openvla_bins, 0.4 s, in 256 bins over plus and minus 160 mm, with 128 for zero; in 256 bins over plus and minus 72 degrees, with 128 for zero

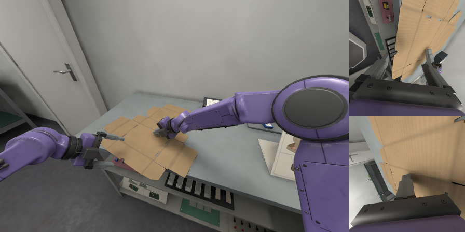R -94 82 609, -66 28 69, 55 81 21, 0. L -235 139 459, 56 31 77, 33 -93 13, 94. Base. Camera 455, 0 -80 -60

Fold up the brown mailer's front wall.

128 135 134 128 128 128 0 126 128 128 128 130 130 255 128 128 128
